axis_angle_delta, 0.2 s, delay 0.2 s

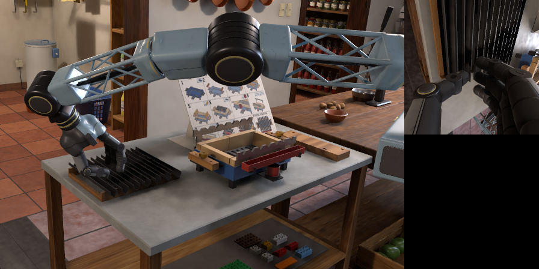R 847 265 89, -16 -55 -82, -23 -78 58, 9, tips 0 -17 176, 30 15 178, 0 15 178, -30 15 178. Base. Camera 31 1109 599, 49 -80 -33, -84 -54 5

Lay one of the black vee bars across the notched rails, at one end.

position: 0.0 0.0 0.0; thumb: 0.0 0.0 0.0; index: 0.0 0.0 0.0; middle: 0.0 0.0 0.0; ring: 0.0 0.0 0.0
base: 7.8 0.0 -0.1
